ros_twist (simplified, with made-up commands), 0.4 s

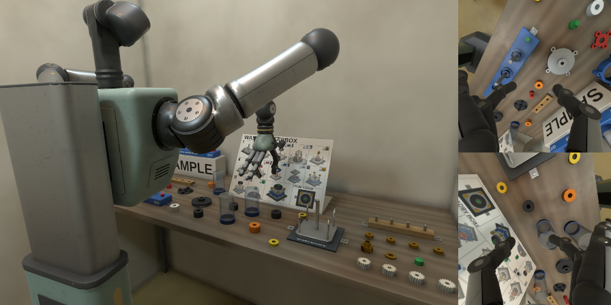R 452 -296 992, -3 -1 -100, -86 51 2, 56, tips 0 -43 145, 23 99 133, 0 32 146, -23 100 131. L 523 399 1040, 0 0 -100, 92 39 0, 61, tips 0 41 145, 23 -102 129, 0 -39 146, -23 -99 133. Base. Camera -473 -539 1291, 90 38 -22, 38 -92 -3

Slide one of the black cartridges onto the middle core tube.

right_twist: {linear: {x: -0.013, y: -0.053, z: -0.107}, angular: {x: 0.02, y: 0.03, z: 0.72}}
right_gripper: {position: 0.062}
right_thumb: {thumb_x: 0.000, thumb_y: 0.019, thumb_z: 0.000}
right_index: {index_x: 0.000, index_y: -0.002, index_z: 0.004}
right_middle: {middle_x: 0.000, middle_y: 0.000, middle_z: 0.000}
right_ring: {ring_x: 0.000, ring_y: 0.000, ring_z: 0.000}
left_twist: {linear: {x: 0.000, y: 0.000, z: 0.000}, angular: {x: 0.00, y: 0.00, z: 0.00}}
left_gripper: {position: 0.062}
left_thumb: {thumb_x: 0.000, thumb_y: 0.000, thumb_z: 0.000}
left_index: {index_x: 0.000, index_y: 0.000, index_z: 0.000}
left_middle: {middle_x: 0.000, middle_y: 0.000, middle_z: 0.000}
left_ring: {ring_x: 0.000, ring_y: 0.000, ring_z: 0.000}
cmd_vel: {linear: {x: 0.000, y: 0.000}, angular: {z: 0.000}}
